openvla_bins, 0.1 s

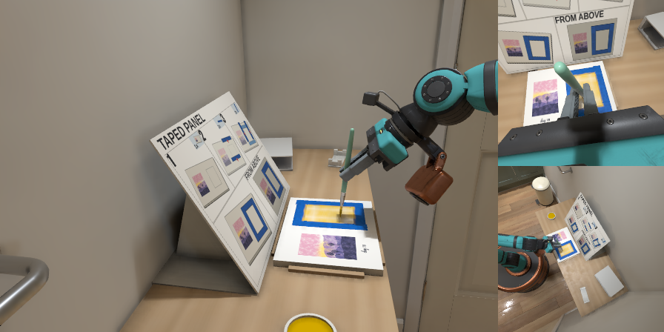R 201 14 738, -64 60 49, 21 -47 85, 10. Camera 409, -6 -93 -36

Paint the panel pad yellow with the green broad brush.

130 125 136 128 128 128 0
